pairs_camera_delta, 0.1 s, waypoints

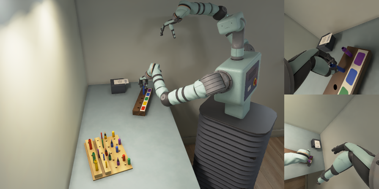R 165 -380 1493, 1 86 51, -78 -31 54, 81, tips 13 -10 103, 18 89 104, 3 90 105. L 13 -54 1729, 2 86 51, 84 26 -47, 7, tips 12 -30 104, 21 -49 105, 5 -49 105. Base. Camera 934, -2 -86 -51

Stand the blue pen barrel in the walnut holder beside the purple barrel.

R: position x=+0 y=+0 z=+0 rotation rx=-0.2 ry=+0.1 rz=+0.0 | L: position x=+0 y=+7 z=+3 grip=-7 thumb thumb_x=+0 thumb_y=-7 thumb_z=-2 index index_x=-1 index_y=+3 index_z=-1 middle middle_x=+1 middle_y=+3 middle_z=-1 | base forward=+0 left=+0 turn_left=-0.1
